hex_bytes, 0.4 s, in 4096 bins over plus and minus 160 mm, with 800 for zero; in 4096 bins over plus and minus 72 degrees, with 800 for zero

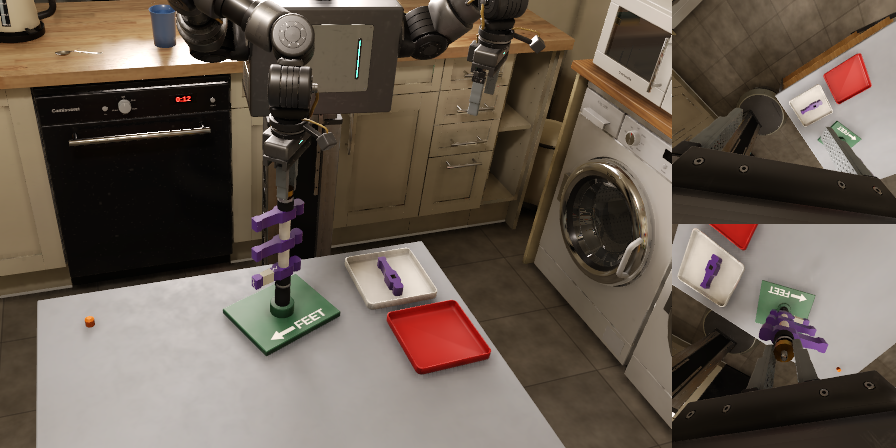R -43 721 1105, 0 100 0, -36 0 -93, 25. L 353 622 1344, 0 100 0, -44 0 -90, 110. Camera 1050, 4 58 81, 100 -7 0

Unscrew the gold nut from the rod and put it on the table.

7F78027FF7FD8012FFFFF8007FF800800800800000
